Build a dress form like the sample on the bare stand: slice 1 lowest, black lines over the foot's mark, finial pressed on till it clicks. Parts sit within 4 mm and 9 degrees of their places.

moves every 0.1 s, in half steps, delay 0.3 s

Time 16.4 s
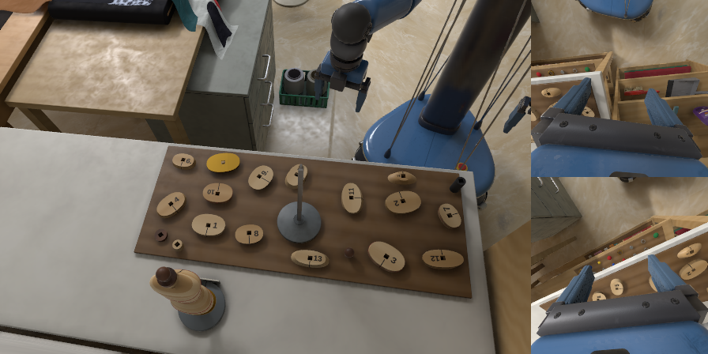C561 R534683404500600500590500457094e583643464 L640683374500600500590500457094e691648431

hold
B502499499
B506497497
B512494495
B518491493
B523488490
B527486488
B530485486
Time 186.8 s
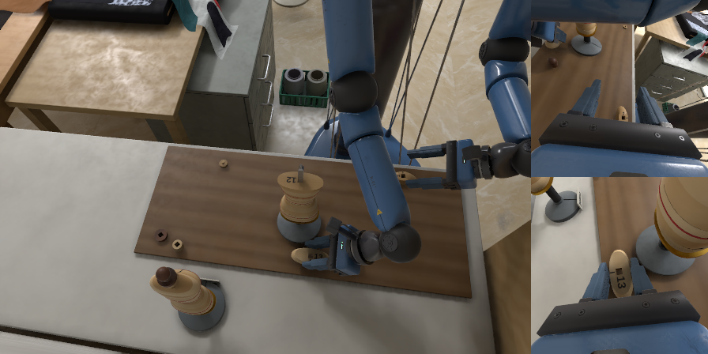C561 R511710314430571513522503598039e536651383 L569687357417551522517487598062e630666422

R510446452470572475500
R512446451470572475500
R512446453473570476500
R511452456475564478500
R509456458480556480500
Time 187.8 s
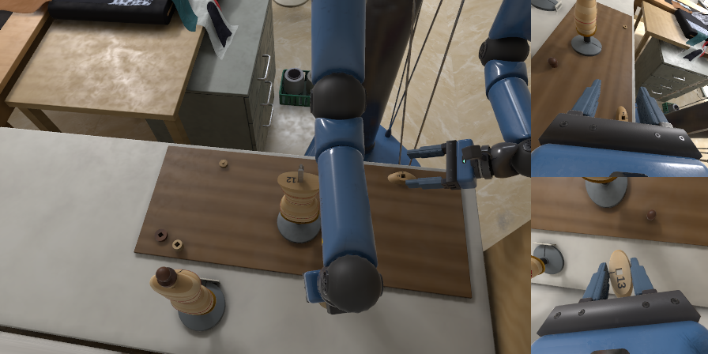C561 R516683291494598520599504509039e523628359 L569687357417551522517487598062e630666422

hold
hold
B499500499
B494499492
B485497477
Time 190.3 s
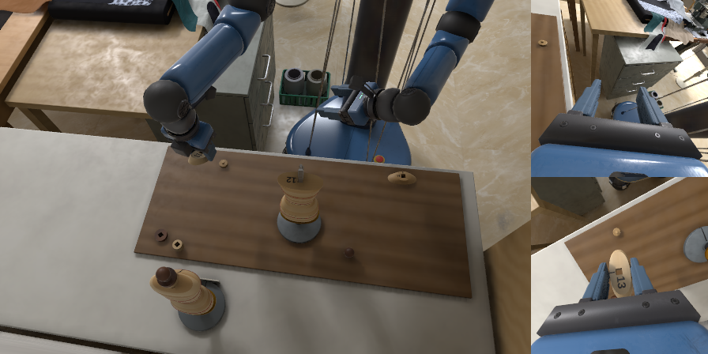C561 R452680368506598517592501461039e484627429 L527687409432551553555487583062e609666444

R540474473495530489500
R558458462493544481500
R571446454493554475500
R575438449497556468500
R577432448500558461500
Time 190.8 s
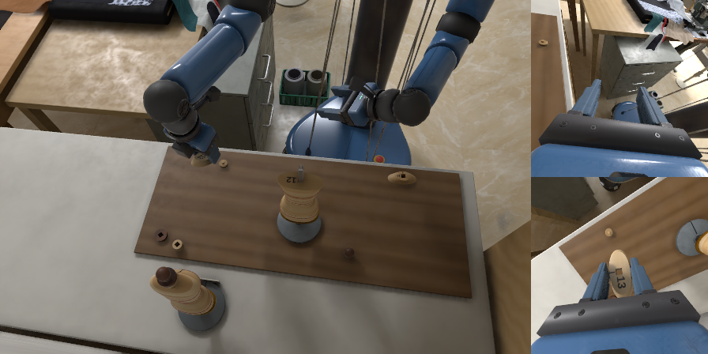C561 R456678364511598515587497451039e484626428 L527688408432551553555487583062e609666444

R574424451501556456500
R571416456505554455500
R568408461511550456500
R569406465518544458500
R578420467525540462500
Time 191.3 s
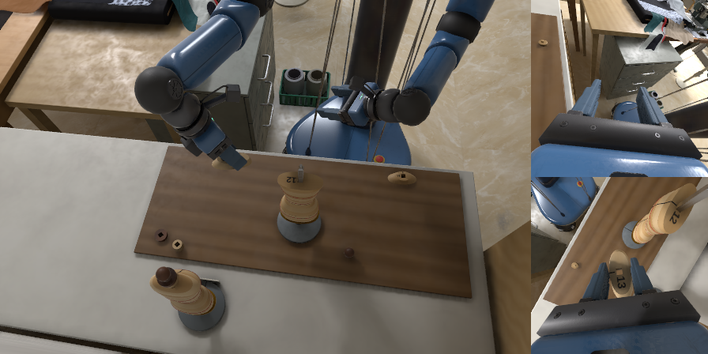C561 R476661351544590498546475415039e484619424 L527688408432551553555487583062e609666444

R584442467529538469500
R583476469528532480500
R572504475524524487500
R551520482517516493500
R528524490510510499500
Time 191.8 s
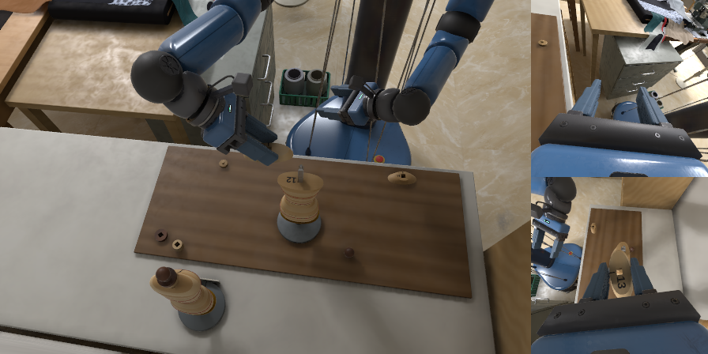C561 R496639341570571489498486401039e486614420 L527687408432551553555487583062e609666444

R512516497
hold
hold
hold
hold
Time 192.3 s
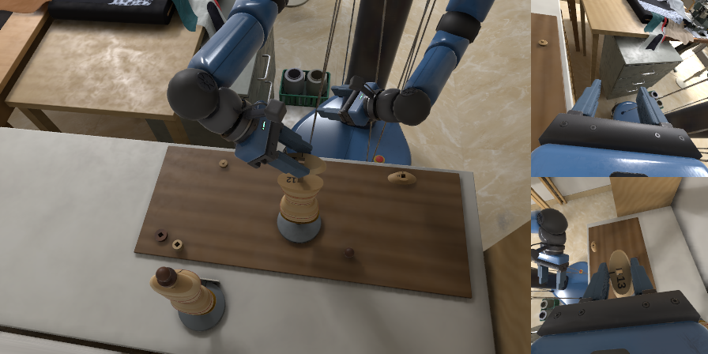C561 R509643337572568489484500401039e492615419 L527688408432551553555487583062e609666444

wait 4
R499502502
R499504504
R499508504
R499512502
R500518500
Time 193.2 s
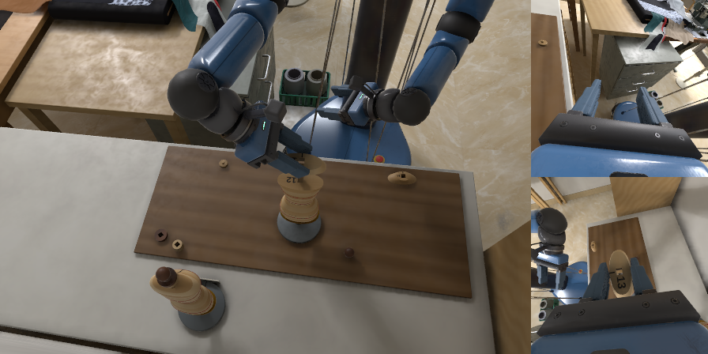C561 R509643337572568489484500401039e492615419 L527687408432551553555487583062e609666444

R500522500
R500526500
R500534500
R500542500
R500544500
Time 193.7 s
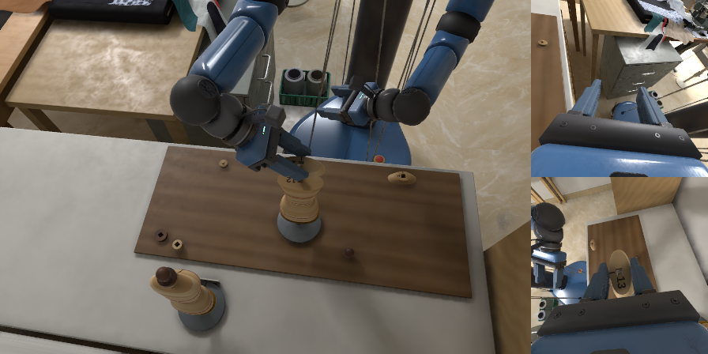C561 R508647338572568489484500401039e492617419 L527687408432551553555487583062e609666444

R501534502
R501522502500500500518
R500510500
hold
hold
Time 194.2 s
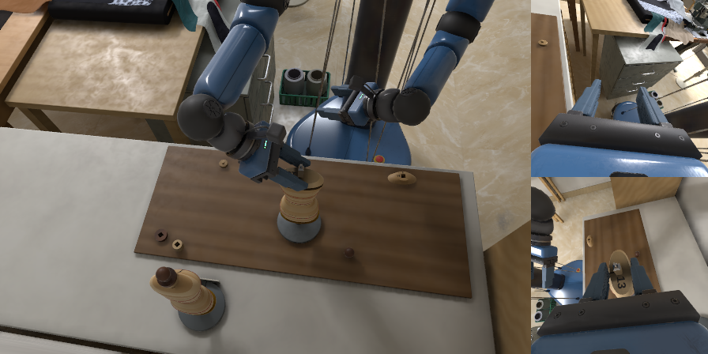C561 R508658337572568489484500401039e492618420 L527688408432551553555487583062e609666444

hold
hold
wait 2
R490488503
R476476504
R462462504
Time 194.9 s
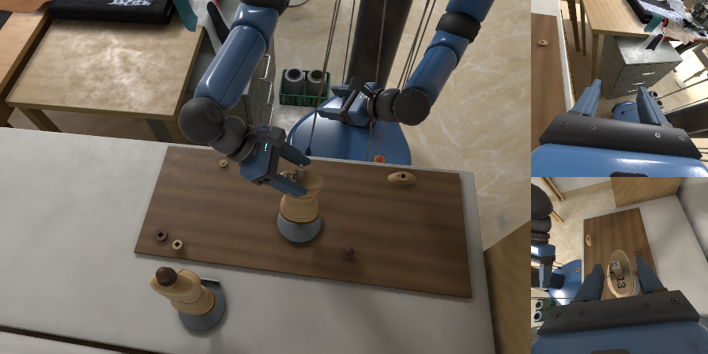C561 R508659337572568489485500401057e492618420 L527688408432551553555487583062e609666444

R451456501499502502500
R443462486492506508500
R441474472487510514500
R449480470487510514500
R458484476489508511500
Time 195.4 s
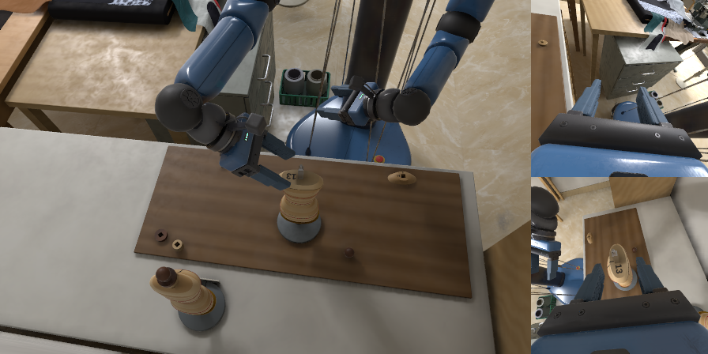C561 R499651337571569487483498401057e488614419 L527687408432551553555487583062e609666444

R477490485
R495498495
R500500500
hold
hold
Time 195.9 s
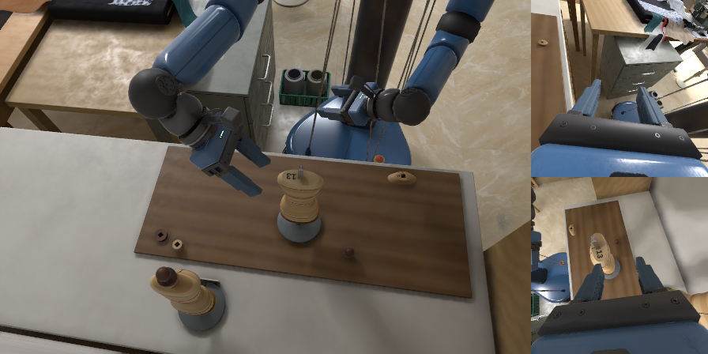C561 R488647331563574476478488403057e483608419 L527687408432551553555487583062e609666444

B503500503
B509499509
B516498516
B521498522
B525498526
B528498528
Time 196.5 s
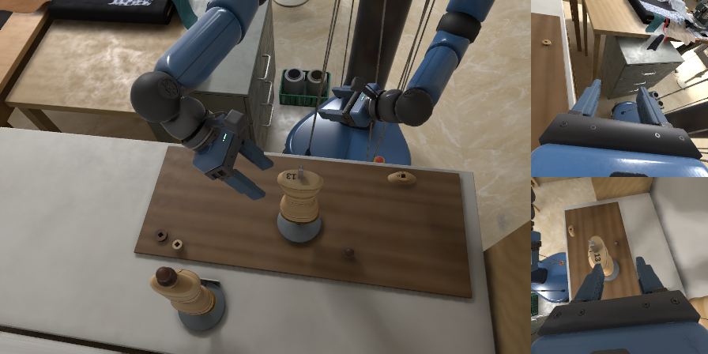C561 R490646328564574477479487403057e484608416 L527687406431551552553487584062e609666443

B529498530
B528498530
B526498528
B523498524
B518499519
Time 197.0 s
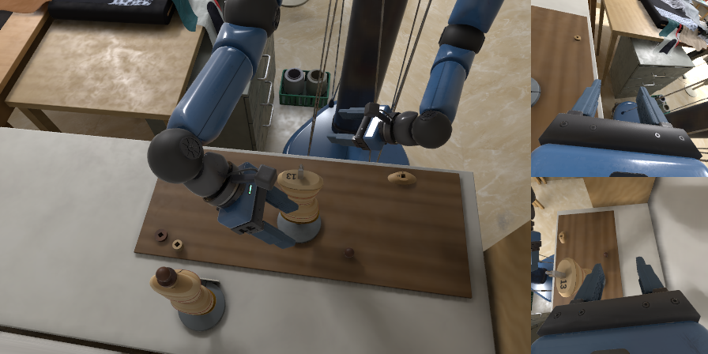C561 R503647306566574484490488401057e487608394 L531688387426551544544487589062e609666434

B512499513
B506499506
hold
hold
hold
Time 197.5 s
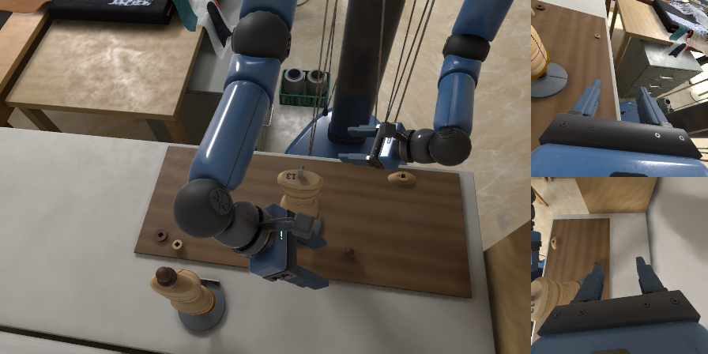C561 R513648291567574489497488401057e491608377 L536688374423551539537486592062e610666427

hold
hold
hold
hold
hold
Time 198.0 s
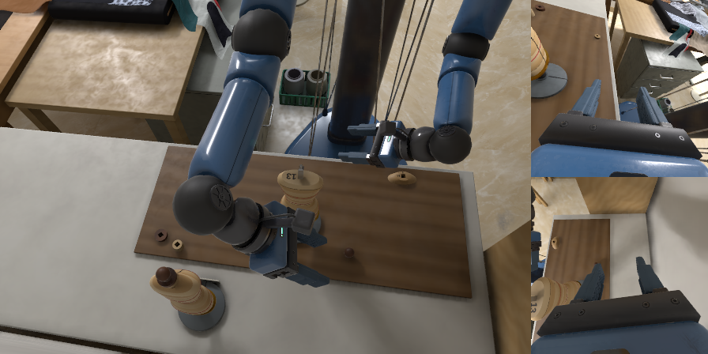C561 R513647292567574489497488401057e491608377 L535687375423551539537487592062e609666427

L522510496496496499485
L547522489491490496500
L571532485488484493500
L588538482485480490500
L597540482482480488500
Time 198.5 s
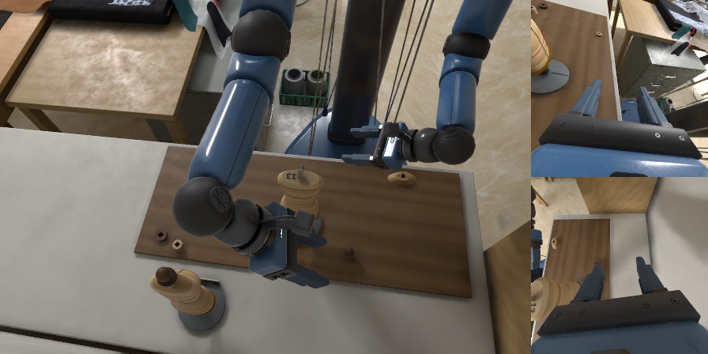C561 R513647292567574489497488401057e491608377 L539689374423553536535488593062e610666427

L595540485482480488500
L584538488485482490500
L572532489487484489500
L551528490489486490500
L533526493492490494500
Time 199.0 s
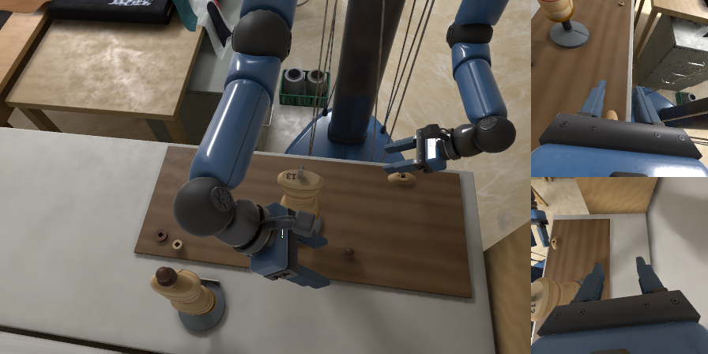C561 R513647292567574489497488401057e491608377 L563700370424563513517500599047e616667440

L515516496
L506506498
L500500500499500498500
hold
L500502500
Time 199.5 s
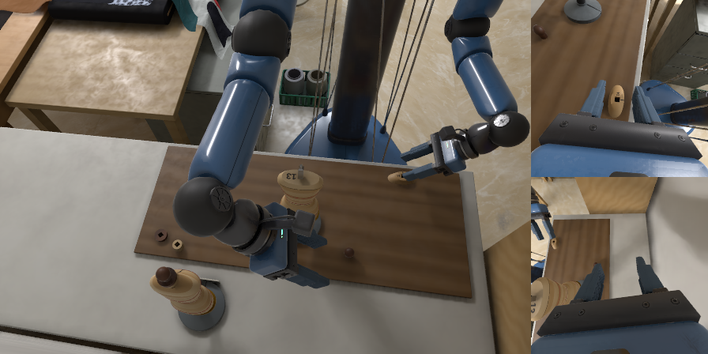C561 R513647292567574489497488401057e491608377 L573706368426568502508507599047e616667447

L500514500
L500528500
L500536500
L500536500
L499526498
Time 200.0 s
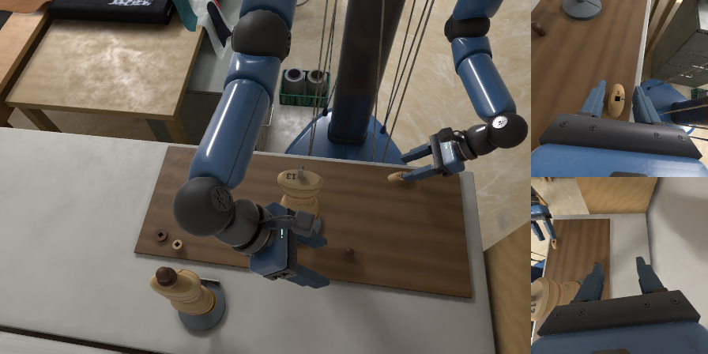C561 R513647292567574489497488401057e491608377 L573708368427568502508507599047e616667447

L500516500500500500481
L500508500
hold
hold
hold
